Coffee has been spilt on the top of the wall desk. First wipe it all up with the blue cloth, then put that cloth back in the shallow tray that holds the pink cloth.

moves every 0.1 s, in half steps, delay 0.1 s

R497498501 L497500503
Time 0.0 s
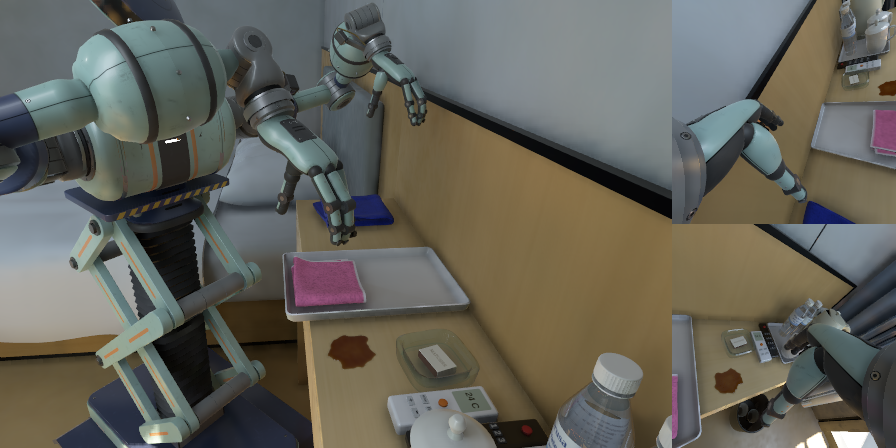C524 R494556381500600500578500438096t515488623i521606624m504606625r487607622e409523346 L535542491500600501421500561096t515512623i521394624m504394625r487393622e500539575

R489498496 L492508510500504500500
R473498485 L489524522498512499500
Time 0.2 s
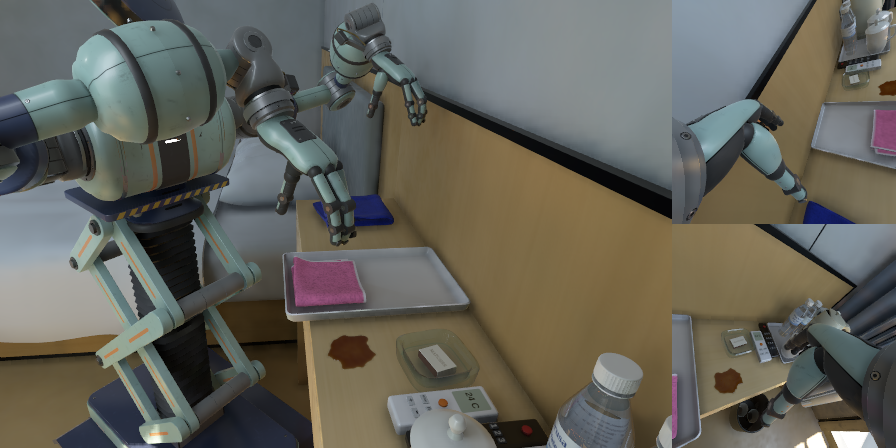C524 R493556381500600500578500438096t515488623i521606624m504606625r487607622e409523346 L534542491500600501421499561096t515512623i521394624m504394625r487393622e500539575

R459496472 L485542533498520499500
R447494462 L482554542498526499500e513624475
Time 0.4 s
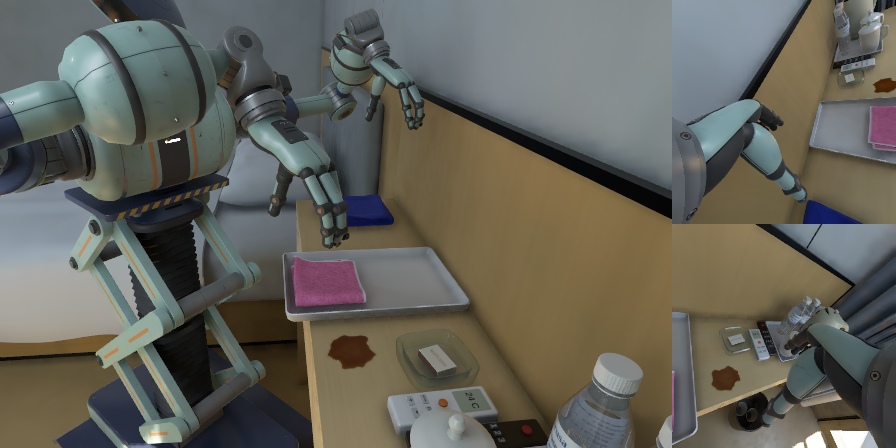C524 R489556377500600500578499438096t515488623i521606624m504606625r487607622e404523344 L533547494500600499426500567096t515512623i521394624m504394625r487393622e503554572

R437494454 L478562548499532497500e492620480
R428494449 L475570551499536497500e466608495
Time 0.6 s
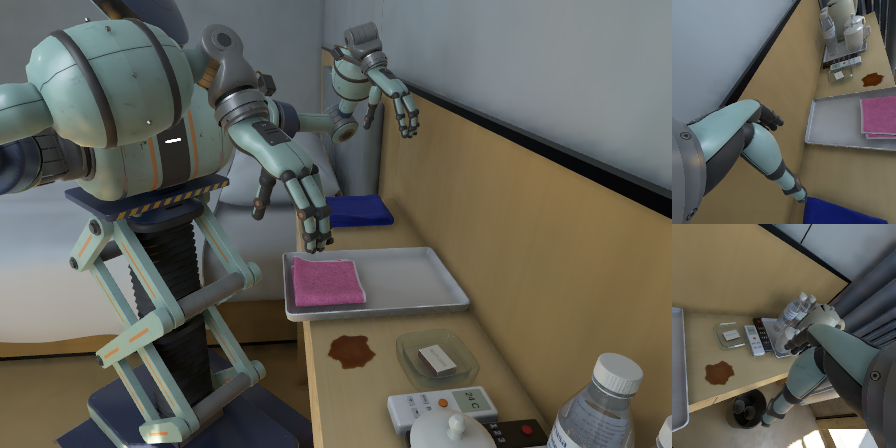C524 R483555372500600500578500438096t515488623i521606624m504606625r487607622e396525341 L531554499501600498434502575096t515512623i521394624m504394625r487393622e502569569

R426492448 L473570550499536497500e449586508
R426492448 L476564549498536499500e443564515
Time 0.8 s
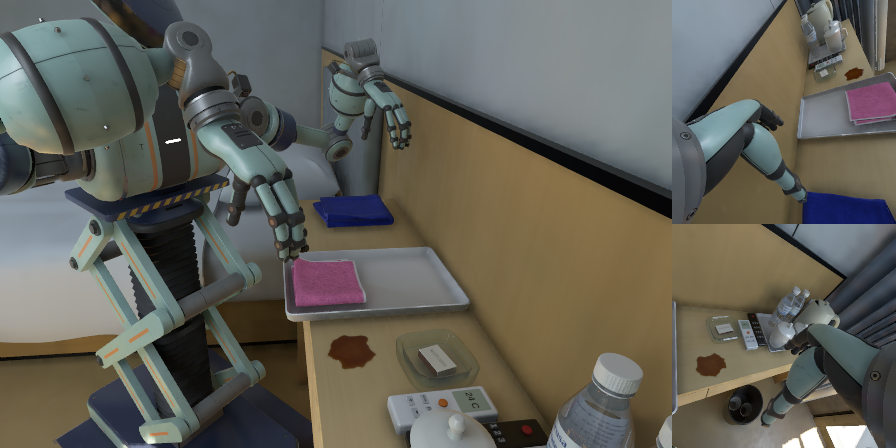C524 R475555366501600500578499438096t515488623i521606624m504606625r487607622e387526338 L529562504502600497445503583096t515512623i521394624m504394625r487393622e496581569

R426494448 L479560546498536499500e443546519
R429494447 L482554541498536499500e446530522
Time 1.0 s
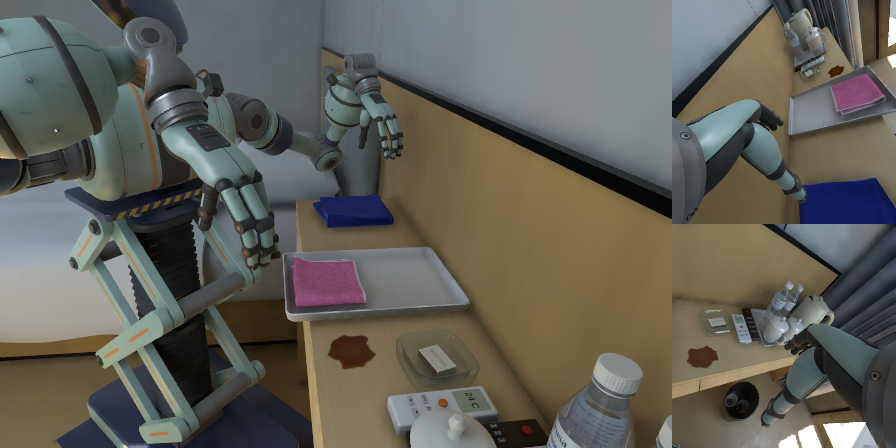C524 R467554360501600500578499438096t515488623i521606624m504606625r487607622e377528336 L526568509501600496457504590096t515512623i521394624m504394625r487393622e489588571

R429494447 L484552537499536497500e448516525
R429494447 L484548535499536497500e451504528
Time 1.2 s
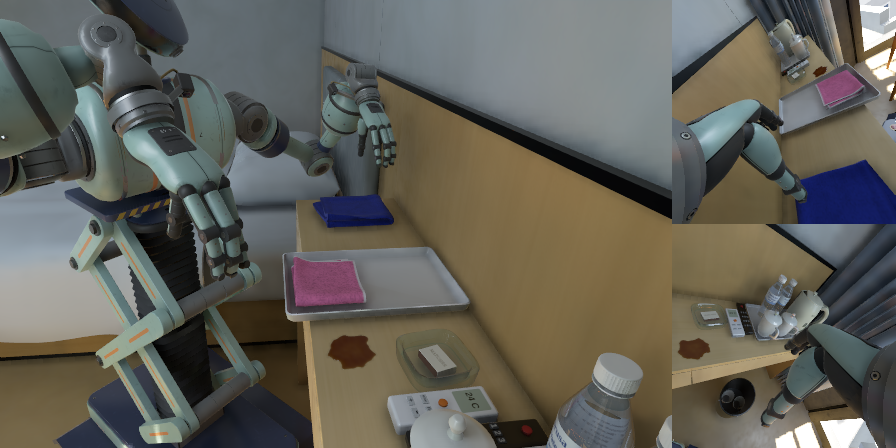C524 R461554356501600500578499438096t515488623i521606624m504606625r487607622e372529336 L525573512501600495466505594096t515512623i521394624m504394625r487393622e486590572

R432494452 L481556538498530499500e444500530
R440494457 L480566542498522499500e432498533
